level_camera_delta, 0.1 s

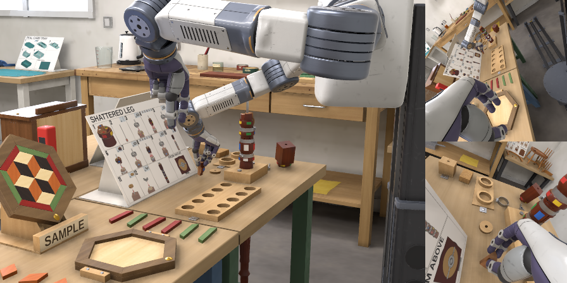R -36 539 1970, -13 98 14, 76 0 65, 8, tips 15 35 124, 24 58 126, 6 58 126, -10 42 56, -22 41 51. L -68 217 1096, 0 100 0, -17 0 -99, 31, tips 13 -24 124, 21 -74 125, 4 -67 125, -10 -42 57, -22 -41 51. Base. Camera 587, 0 23 97, 100 0 0

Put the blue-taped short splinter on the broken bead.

R507478498500498500492t501509497i499495498m500495498r500500500l501499500 L500500500500500500501t500500500i500500500m500500500r500499500l501500501
